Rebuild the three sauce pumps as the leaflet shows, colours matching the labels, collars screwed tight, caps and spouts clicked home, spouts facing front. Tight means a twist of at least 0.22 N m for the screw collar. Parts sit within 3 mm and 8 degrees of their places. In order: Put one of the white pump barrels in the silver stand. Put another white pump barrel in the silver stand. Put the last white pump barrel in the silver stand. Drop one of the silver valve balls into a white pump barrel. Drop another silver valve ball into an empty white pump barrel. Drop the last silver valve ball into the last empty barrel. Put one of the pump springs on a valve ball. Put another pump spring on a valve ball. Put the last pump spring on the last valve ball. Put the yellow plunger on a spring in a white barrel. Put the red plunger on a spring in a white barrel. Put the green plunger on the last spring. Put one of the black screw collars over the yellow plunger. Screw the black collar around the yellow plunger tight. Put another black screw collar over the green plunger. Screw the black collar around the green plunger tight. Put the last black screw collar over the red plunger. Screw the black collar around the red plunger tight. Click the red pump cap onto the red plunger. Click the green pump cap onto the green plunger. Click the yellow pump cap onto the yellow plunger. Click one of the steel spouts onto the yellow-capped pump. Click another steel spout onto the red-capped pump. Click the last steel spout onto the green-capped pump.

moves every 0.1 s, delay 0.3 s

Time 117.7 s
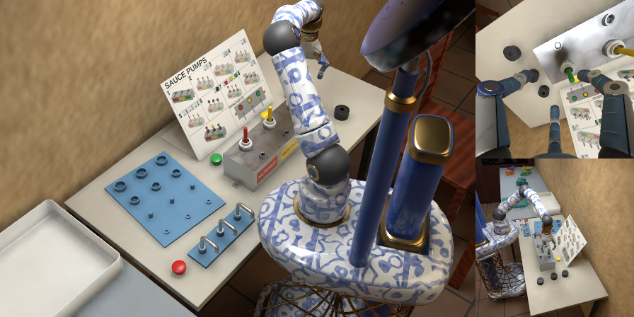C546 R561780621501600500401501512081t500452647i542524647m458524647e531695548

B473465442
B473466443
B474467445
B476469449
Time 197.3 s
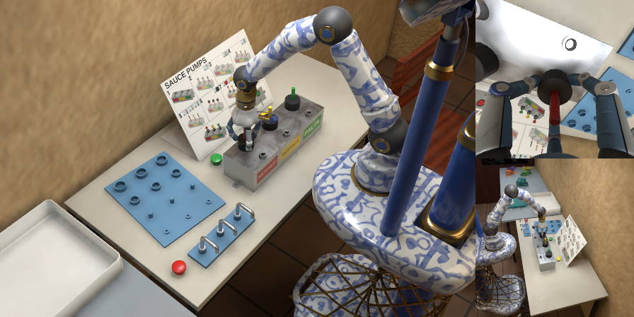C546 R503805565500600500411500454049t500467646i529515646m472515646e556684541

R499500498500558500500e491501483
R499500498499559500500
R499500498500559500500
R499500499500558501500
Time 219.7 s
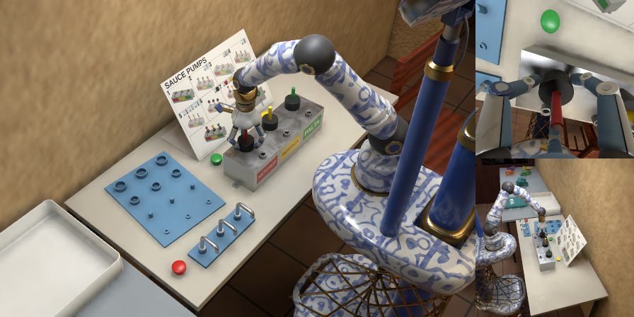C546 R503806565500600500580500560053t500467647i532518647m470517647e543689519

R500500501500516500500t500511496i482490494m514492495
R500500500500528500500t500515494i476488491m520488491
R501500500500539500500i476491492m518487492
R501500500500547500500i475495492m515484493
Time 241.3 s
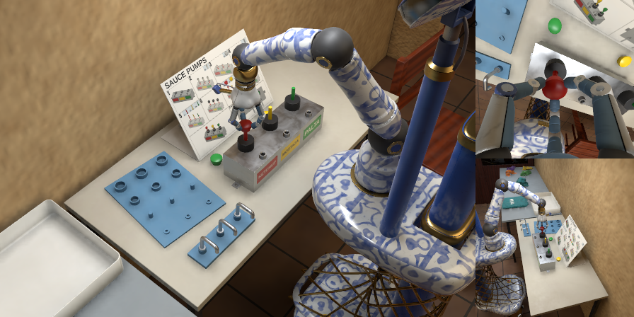C546 R502785565500600500573500568034t500475645i522512645m478513645e553682515

R500504500t500510496i487493494m514492494
R500509500500499500500t500500499i499500500m501500500
R500510500t500499500i501500500m499500500
R500506500t500499500i501501500m499501500
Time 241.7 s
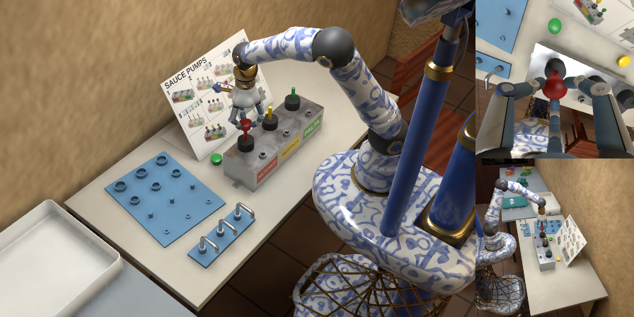C546 R502785565500600500573500568035t500475646i522512645m478513645e553682515

Rt500499500i501501500m499501500
Rt500498500i502501500m498501500
R500499500t500490500i508505500m492505500
R500495500t500487501i512507501m489506501
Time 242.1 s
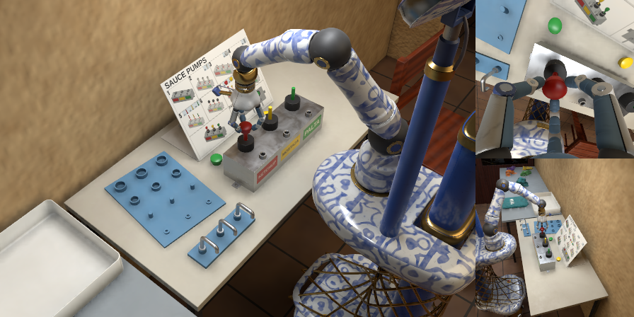C546 R502788565500600500572500569039t500473646i524514646m476514646e552682516

R500482500500499500500t500489501
R499468500500496500500m494503500
R494455502500492500500e514491498
R488449504500489500500t500499500m499501500e509494500
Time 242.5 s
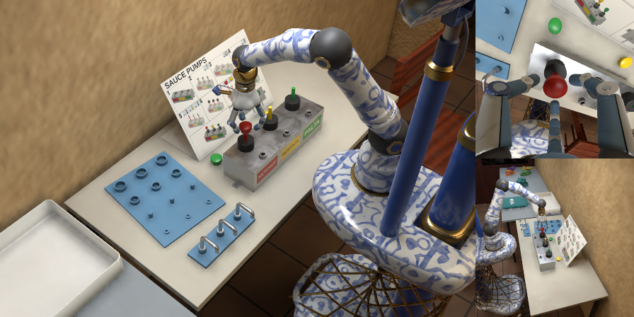C546 R502785565500600500572500569062t500461646i534519646m466519647e553681516

R476454507500487500500
R467468510500487500500
R461497512500487499500
R462525511500487500500
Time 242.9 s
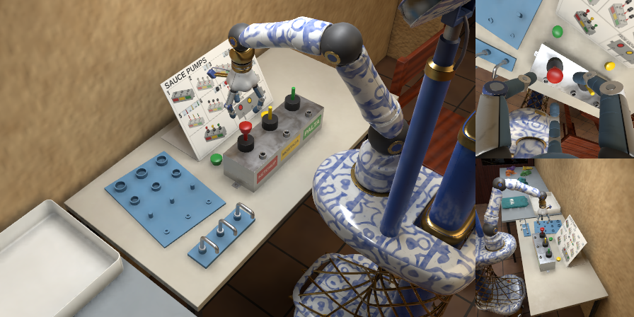C546 R497765566500600500561500579067t500459647i536521647m464521647e557679516

R470545508500486500500
R479554506500486501500
R486558504500486501500
R490560503500486501500
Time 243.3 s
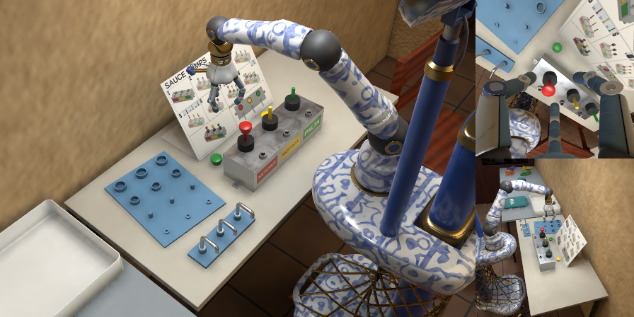C546 R482771570501600500545500589067t500459647i536521647m464521647e544689521

R494561502500486501500
R497560501500487501500
R499560500500487501500
R500556500500487501500e483525507
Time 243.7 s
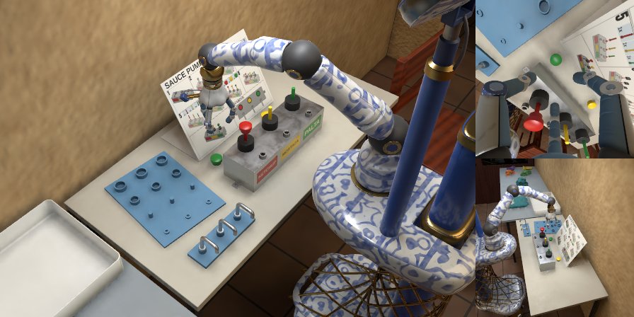C546 R478796571501600500526500596067t500459647i536521647m464521647e535698525

R500545500500491501500e487522505
R500532500500495501500e491516505
R501517500e496508503
Re499502501
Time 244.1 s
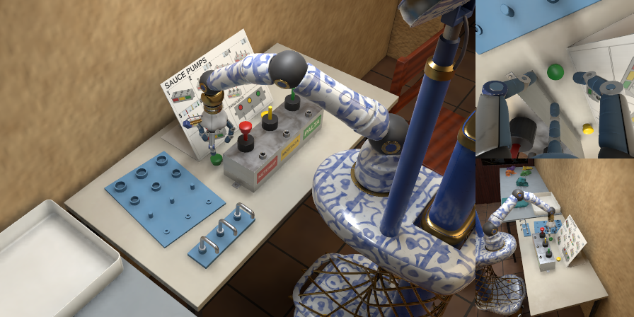C546 R477818571500600500510500600067t500459647i536521647m464521647e528708528

hold
hold
hold
R500505500t500505500i496498500m504497500
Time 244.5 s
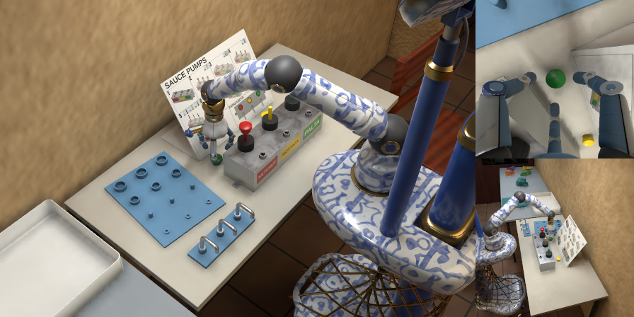C546 R478823571500600499508501600067t500459647i536521647m464521647e527710529

R500510501501500499500
R499516501t500505500i496497500m505497500
R499518501t500505500i496497500m505498500
R500516500t500505500i496497500m505498500
R500510500t500505500i496498500m505497500
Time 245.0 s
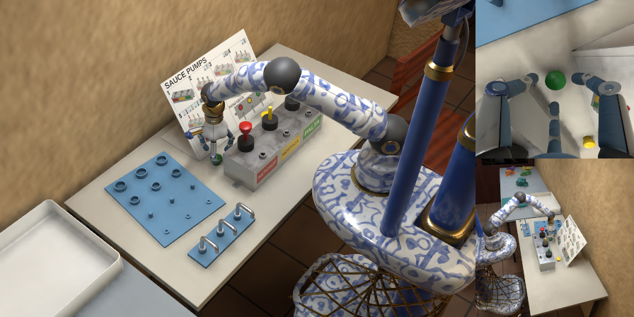C546 R477826572501600500508500600059t500463647i533519647m467518647e525713529

R500505500t500505500i496498500m505497500
Rt500505500i496498500m505497500
Rt500505500i496498500m505497500
Rt500505500i496498500m505497500
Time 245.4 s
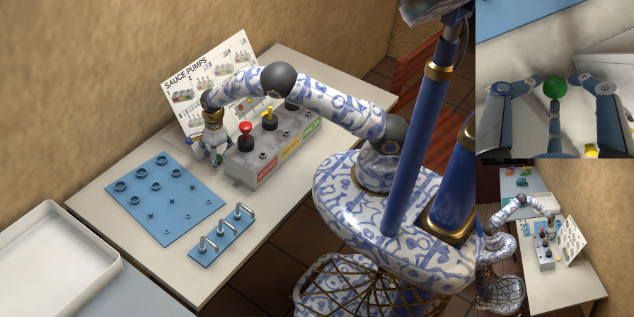C546 R477831572501600500508500600047t500469647i528516647m473516647e524716530

Rt500505500i496498500m505497500
Rt500500499i496498500m500500499
Rt500503499i496498499m504497498
Rt500507497i493496497m509494496
Rm509495497
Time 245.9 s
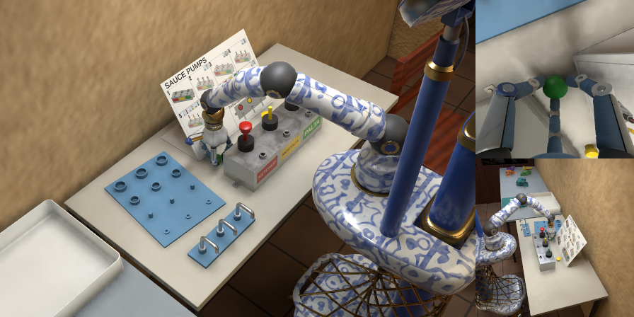C546 R477831572501600500508500600038t500474647i524514647m477514648e524716530

hold
R501498501t500508497i492495496m510494496
R504489506t500512496i486492494m515490493
R508478513500499500500t500516494i482489491m520488490
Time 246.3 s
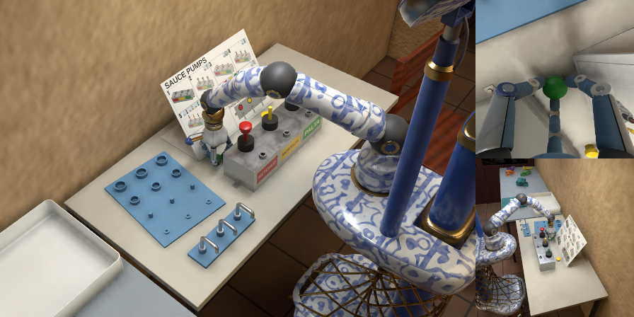C546 R477831572501600500508500600037t500474646i524514647m478513647e524716530

R514469524
R520466532500499500500i482490491
R524465537500499500500
R525465536
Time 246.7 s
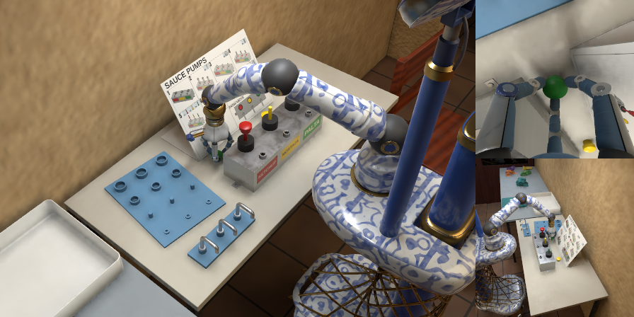C546 R479825575500600500507500600035t500475646i523513646m478513646e527711532

R527466534500499500500
R529466532
R532467531500499499500
R534467529500499499500
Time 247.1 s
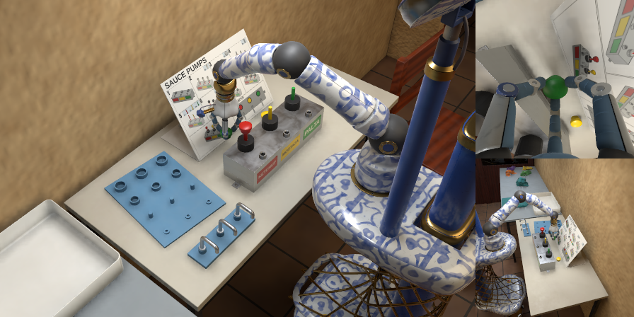C546 R489811590500600500506500600035t500475646i523513646m479513646e535702539

R536468525t500517492i479488489m521486488
R539468522500499500500t500516493i481489491m520487489
R542468520
R543470517500499499500t500518492i479487490m522485488
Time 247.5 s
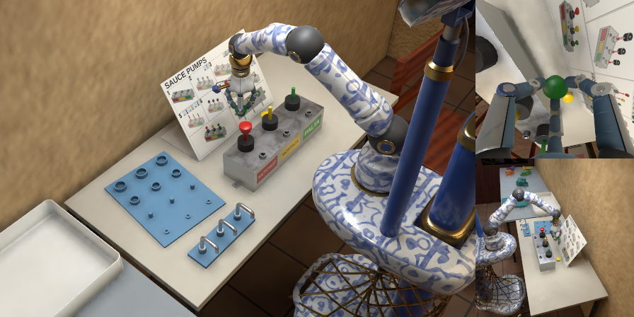C546 R502797603500600500504500600035t500475646i523513646m479513646e544694543

R544471514500499499500t500520490i477485487m524484485
R546473511500499499500t500521490i476485487m525483485
R548476508
R546481506500499499500
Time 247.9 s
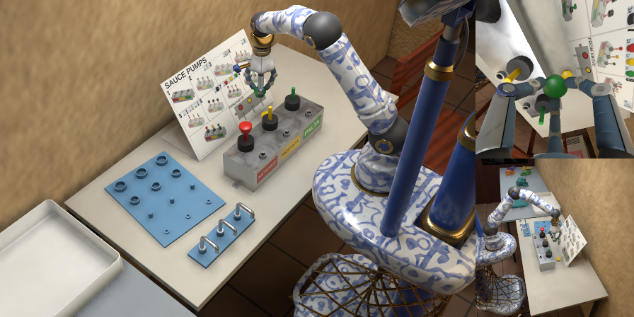C546 R520784611500600500503500600034t500475646i522514646m479513646e555686544

R537491504
R525501502
R512504501t500519491i480486489m522485487
Rt500515494i484488492m518487491
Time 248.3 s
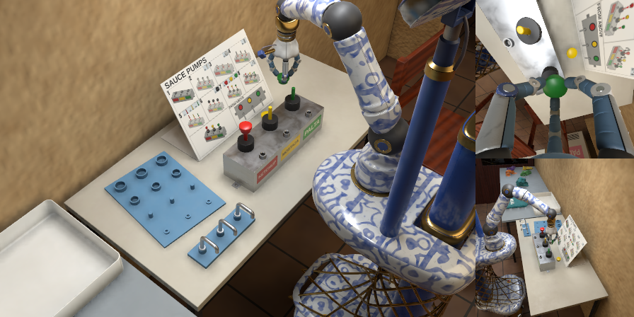C546 R539775614500600501501499600034t500476646i522514646m479513646e565680543

hold
hold
hold
hold
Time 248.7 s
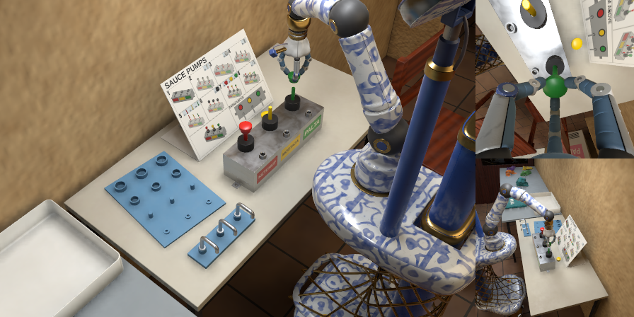C546 R544776615500600500501500600034t500475646i522513646m479512646e566679543

hold
R500509501e494503502
R500519502500500501500e491506506
R500521501
R501517500
R500514500t500516493i485488492
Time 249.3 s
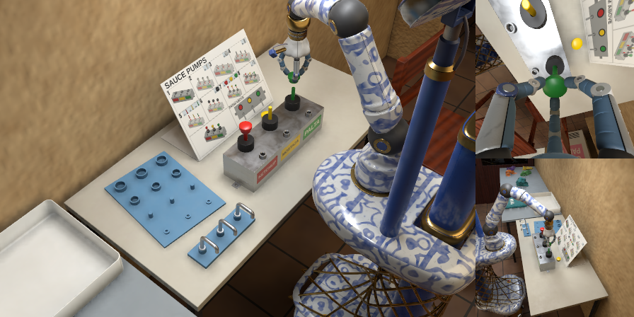C546 R544778615500600500501500600034t500475647i522513646m479512646e564681545

R500513500
R500512500
R500512500
R499514500t500518492i482487491m520486489
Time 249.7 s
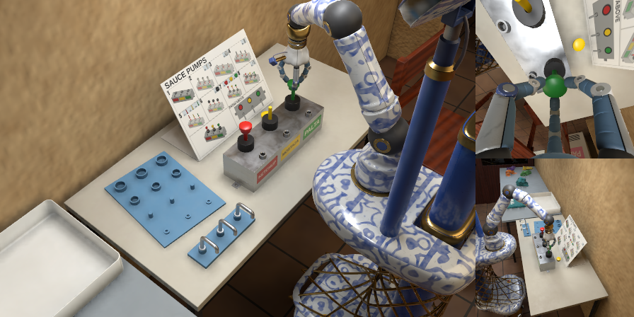C546 R544786615500600500501500600034t500475646i522513646m479512646e562683547

R499517500t500520491i478487488m524486487
R499517500t500522490i475486487m526485485
hold
hold
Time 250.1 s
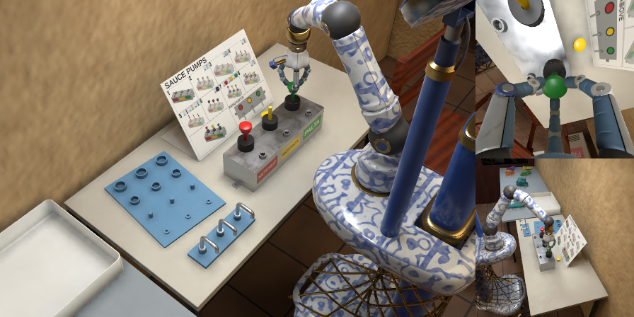C546 R544788615500600501501499600034t500475646i522513645m479512645e561683547

R499510500
R499505500
R499498500
R499491500
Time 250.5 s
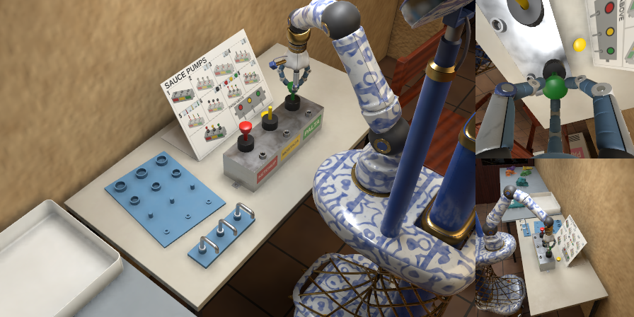C546 R544788615499600501501499600034t500476645i522513645m480513645e561683547

R500488500
R500488500t500516494i482489491m519488491
R500493500t500515494i482490492m518488491
hold
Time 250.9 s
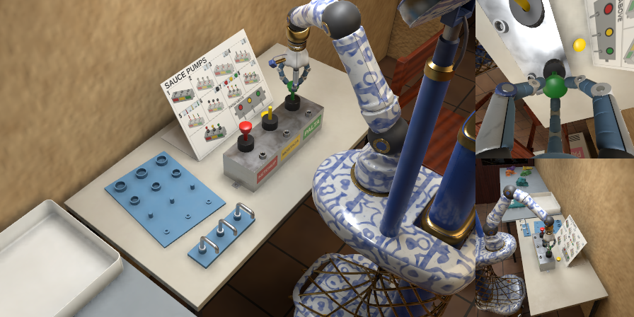C546 R544785615500600500501500600034t500475646i522513645m480513645e563682546

Rt500518493i480488490m521487489
Rt500520491i477487488m524486487
R500499500t500516493i482489491m519489490
R500504500t500505498i494496498m507496498
R500509500500499500500t500499500i501500500m499500500
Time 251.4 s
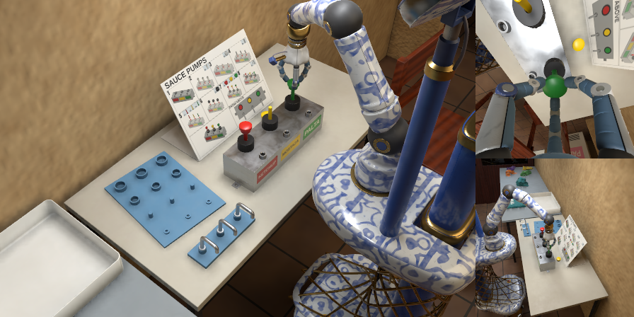C546 R544784615500600500501500600034t500475646i522513646m479513646e563682546

R500509500t500498500i501501500m499500500
R500506500t500498500i501501500m498501500
Rt500498500i501501500m498501500
Rt500495500i505503500m494503500
R500499500t500489500i510506500m489506500
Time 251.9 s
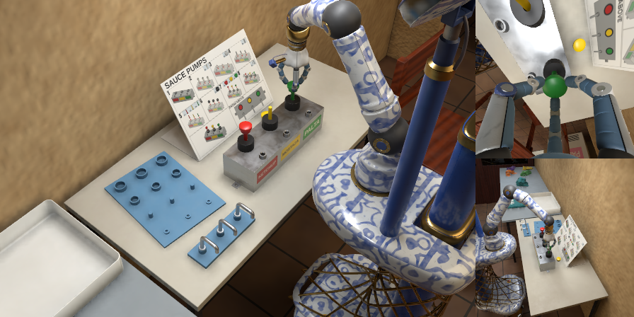C546 R544787615500600500501500600039t500472646i524514646m478514646e562683547

R500495500t500488500i510506500m489506500
R499485501i508504500
R496477502500501500500m496502500
R484481509500502500500m498501500
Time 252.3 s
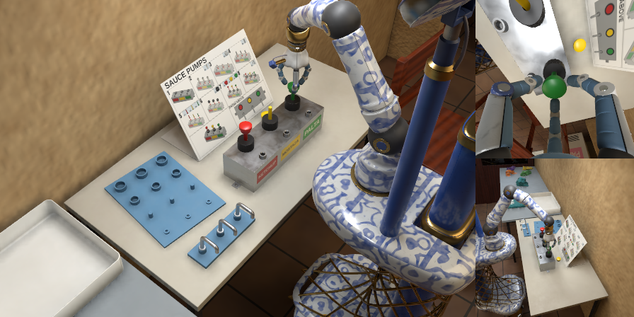C546 R544787615500600500501500600054t500465647i530518646m470518647e562682547

R472492516499502500500
R465512520499502500500
R467529519500502500500
R473541514501502500500
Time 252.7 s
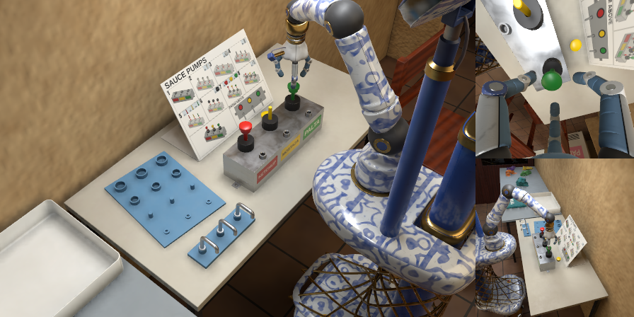C546 R539779617500600500502500600067t500459647i536521646m465521647e560684547

R480546511501502501500
R485549508501502501500
R490551506500502501500e482529515
R493552504500502501500
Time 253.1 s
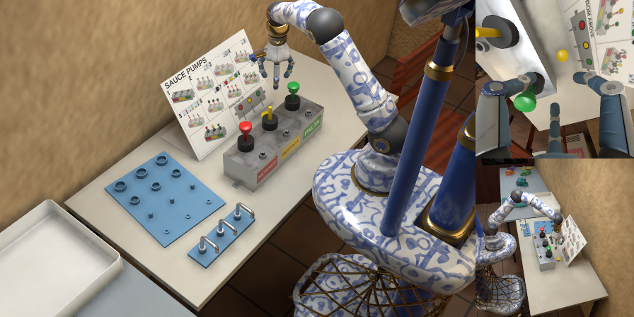C546 R526792624501600500505500600067t500459647i536521646m464521647e550696556

R496549503501502501500
R498539502
R499527500
R500513499
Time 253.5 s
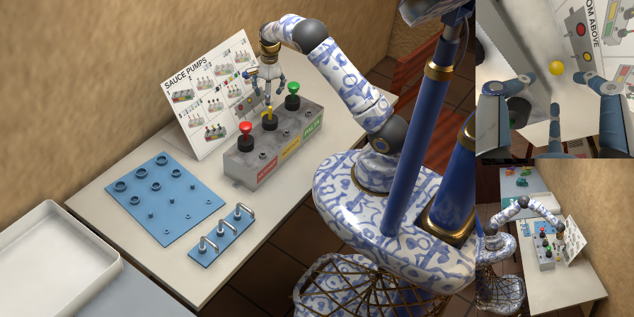C546 R522813626500600499508501600067t500459647i536521646m464521647e544707562

R500504500500500500500
R500500500
hold
hold
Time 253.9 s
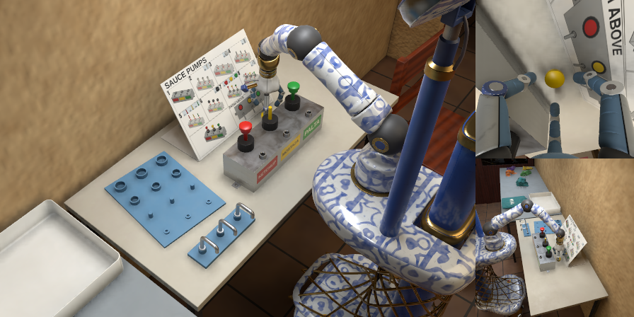C546 R522823627500600500509500600067t500459647i536521646m464521647e543711564

hold
R500504500t500505500i496498500m504497500
R501510500
R501515501t500505500i496498500m504497500
R500517501t500505500i496498500m504498500
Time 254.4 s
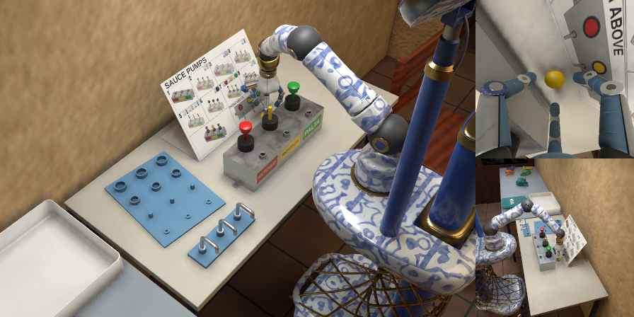C546 R522823627500600500509500600066t500459647i536521646m465520647e542712564

R500515500t500505500i496498500m504498500
R500511500t500505500i496498500m504498500
Rt500505500i496498500m504498500
R500502500t500505500i496498500m504498500
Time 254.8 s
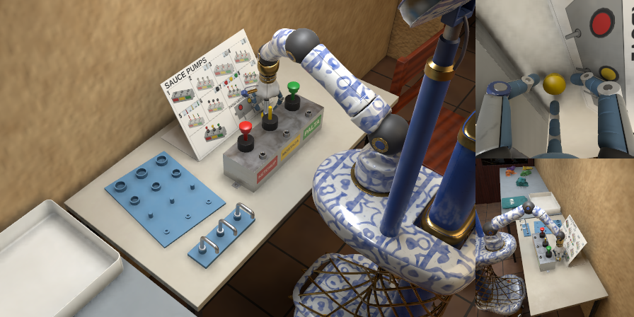C546 R522830627500600500509500600053t500466647i531518646m470517647e542715566

Rt500505500i496498500m504498500
Rt500505500i496498500m504498500
Rt500505500i496497500m504498500
Rt500501500i496497500m500499500
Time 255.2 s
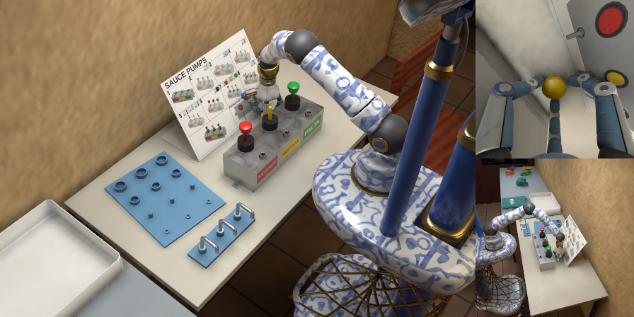C546 R522831627500600500509500600043t500472647i526516646m474515647e541716567

Rt500499500i496497500
Rt500504499i497498499m504497499
Rt500508498i495497498m509495497
hold
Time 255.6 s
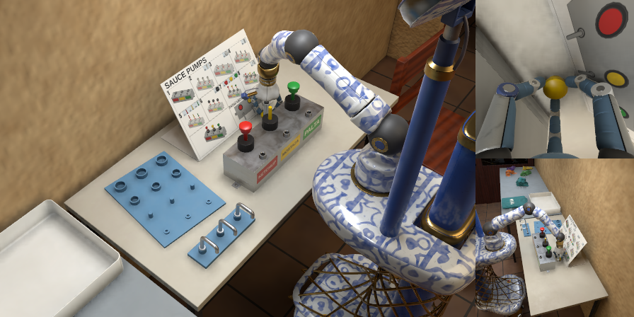C546 R522831627500600500509500600039t500474647i523513647m475515647e541716567

R500498500t500508497i493496497m510494496
R500487500t500512495i486492493m515490493
R501474498500499500500t500515493i482489491m519488491
R501461495500497500500t500515493
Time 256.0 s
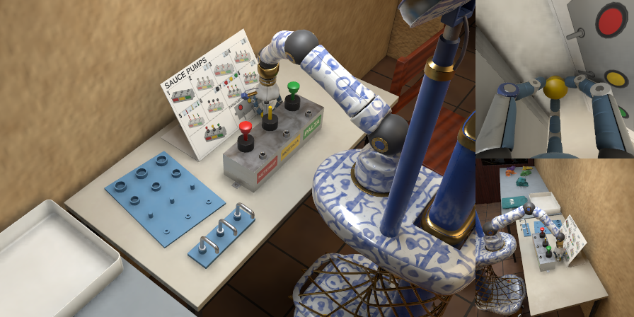C546 R522831627500600500509500600036t500476647i523513647m477514647e541716567

R501452492500496500500
R501449488500496500500t500517492i480488489m521487488
R500450483500496500500t500519491i477487487m524485487
R500451479500496499500t500521490i475485486m526484485
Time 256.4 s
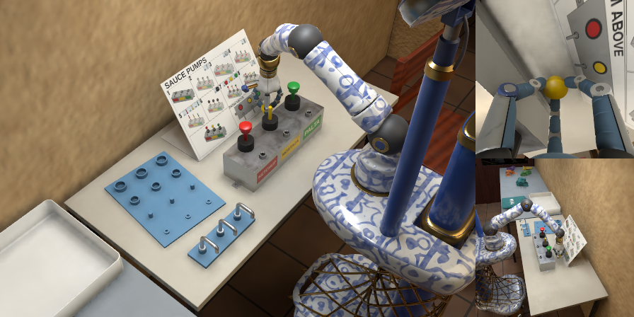C546 R522816625499600500505500600035t500477646i522513646m477514646e544706562

R500453476500496499500
R500456472499496499500
R500458469499496499500
R500460465499496499500
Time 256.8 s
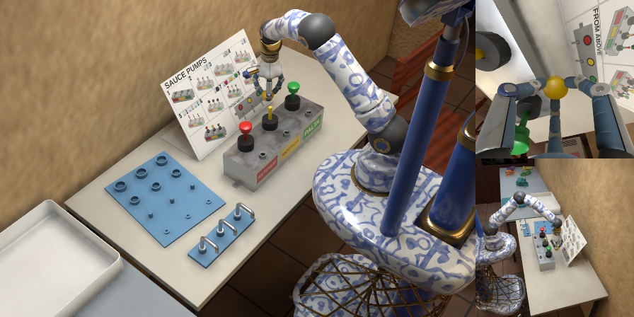C546 R522796617499600501500499600034t500477646i522513646m477514646e550692551

R500463462499496500500e520476468
R500470460499496500500
R500479460500496499500
R500494469
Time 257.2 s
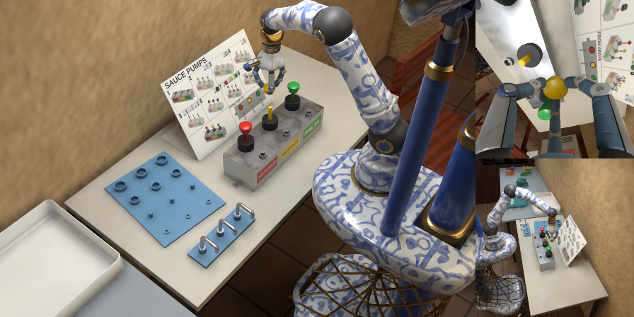C546 R523779603499600501494499600034t500477646i522513646m477514646e559681538

R500506481
R500508492t500518492i478488488m523485488
R500503498499500500500t500514494i482490491m518488491
hold
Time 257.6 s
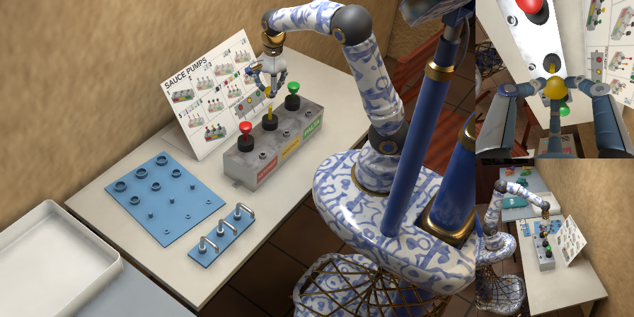C546 R523775590500600501490499600034t500477646i522513646m478514646e565676530

hold
hold
hold
hold
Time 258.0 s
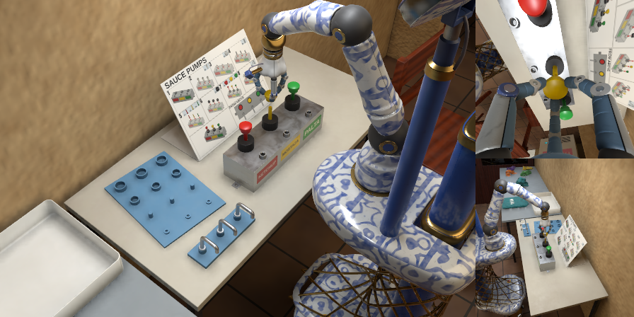C546 R523776590500600500490500600035t500477646i522513646m477514646e565676530

R500510499
R500519499
R500521499
R500518500
R500515500
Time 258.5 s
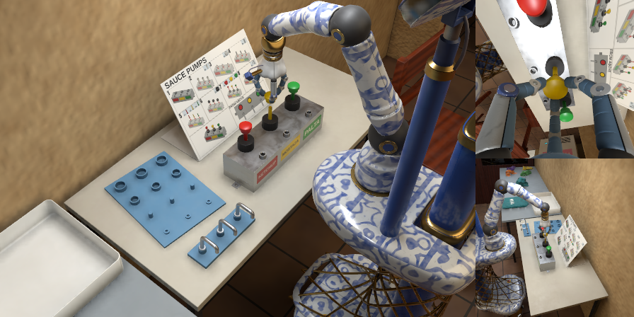C546 R523780589500600500490500600035t500476646i522513646m477514646e563677531

R500513500
R500512500
R500512500
R500515500t500517493i480488490m521487490
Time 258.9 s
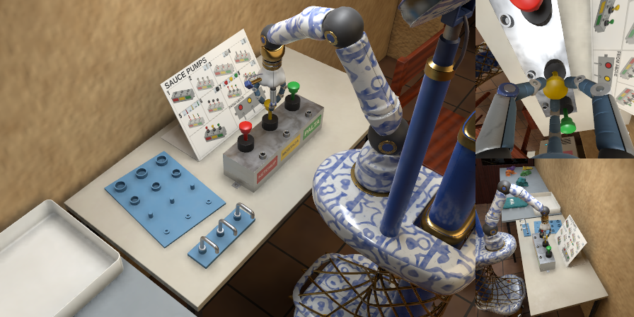C546 R523787590500600500490500600035t500477646i522513646m477514646e560679533

R500518500t500519491i478487488m524486487
R500517499t500521490i475485487m526484486
hold
R500516500t500520491
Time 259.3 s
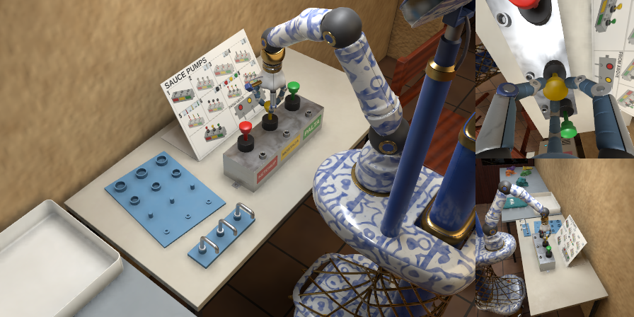C546 R523788590499600501490499600034t500477645i522513645m477514645e559679533

hold
R500515500
R499511500
R500505500
R500498500
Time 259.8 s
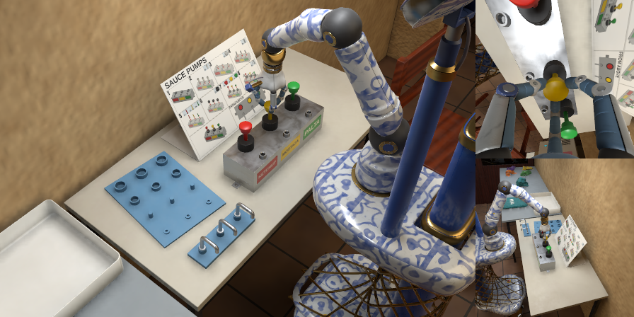C546 R523789589499600501490499600034t500477645i522514644m478514644e559679533

R500491500
R500488500
R501489500t500516494i482490492m519489492
R500494500t500515494m518489492
